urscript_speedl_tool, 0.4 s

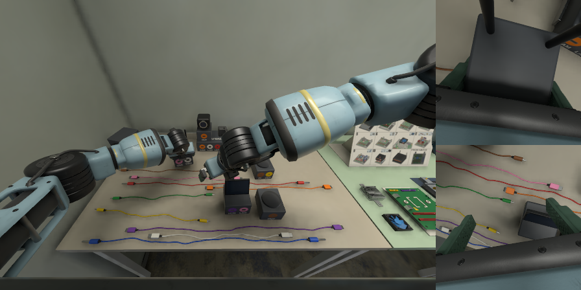R 0 386 319, -23 88 42, 88 0 48, 110. L -178 522 534, -13 86 50, 97 0 25, 90. Base. Head 0 40. Camera 590, 0 64 76, 100 0 0

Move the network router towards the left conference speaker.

speedl(in_tool([0.000, 0.000, 0.000, 0.00, 0.00, 0.00]), a=5) # right
rq_move(0) # right
speedl(in_tool([0.115, -0.080, 0.123, -0.12, 0.00, 0.22]), a=5) # left
rq_move(70) # left
set_base([0.000, 0.000, 0.000])
set_head([0.00, 0.00])
